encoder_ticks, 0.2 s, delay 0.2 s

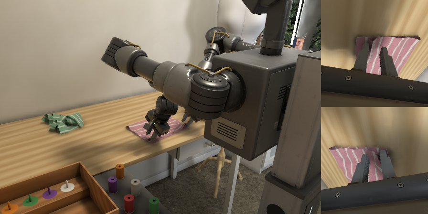R joints 100 3 -127 125 -71 -36 121, 475 -114 808, 50 -3 -87, -87 -1 -50, 23. L joints 99 8 -124 126 -70 -40 119, 473 115 809, 50 -3 -86, 86 2 50, 23. Torso joints 666. Base. Camera -348 790 1392, 69 -61 -39, -65 -76 4
3190,2082,608,3465,1242,1636,3428,23,3170,2134,636,3486,1250,1596,3400,23,666,0,0,2048

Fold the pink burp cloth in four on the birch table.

3194,2069,601,3481,1236,1632,3458,30,3172,2123,632,3503,1238,1592,3431,30,667,0,0,2048
